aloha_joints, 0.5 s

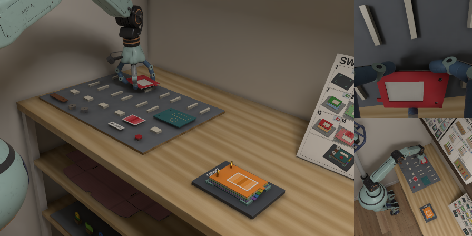R joints -18 56 61 -6 52 -31, 614 196 33, 6 -2 -100, 62 78 2, 85, tips 0 -38 138, 33 16 137, -66 38 146. Torso joints 272. Base. Camera -264 -878 580, 64 62 -44, 70 -71 2
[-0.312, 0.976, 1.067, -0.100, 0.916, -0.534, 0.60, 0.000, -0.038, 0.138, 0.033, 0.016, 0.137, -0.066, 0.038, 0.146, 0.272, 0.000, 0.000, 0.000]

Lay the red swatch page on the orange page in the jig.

[-0.312, 0.965, 1.069, -0.099, 0.926, -0.535, 0.49, 0.000, -0.036, 0.137, 0.031, 0.018, 0.137, -0.055, 0.031, 0.149, 0.272, 0.000, 0.000, 0.000]
